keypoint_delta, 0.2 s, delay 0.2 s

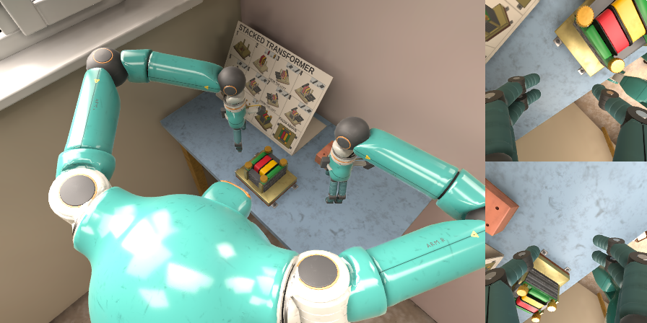R 204 770 407, -1 100 0, -3 0 -100, 69, tips 0 -44 146, 12 43 147, -12 43 146. L -53 771 588, 2 100 1, -1 1 -100, 68, tips 0 43 146, 12 -42 147, -12 -42 147. Base. Camera 916, -5 84 54, 100 6 0

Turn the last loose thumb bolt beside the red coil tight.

R500500501500501504500500495t500500500i500500500m500500500 L481499575495498491495502500t500501500i500499500m500499500 B500500500
